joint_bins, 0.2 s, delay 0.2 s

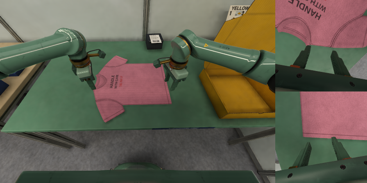R joints 87 36 -83 99 -136 111 -81, 506 -162 90, -1 0 -100, 95 30 -1, 52. L joints 90 45 -85 101 118 -109 18, 505 221 101, -1 0 -100, -95 -30 0, 52. Torso joints 277. Base. Head 0 54. Camera 164 0 502, 58 0 -81, 0 -100 0

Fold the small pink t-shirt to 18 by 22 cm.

119 126 129 123 123 123 146 102 117 127 131 124 116 134 103 102 128 128 128 128 128 128
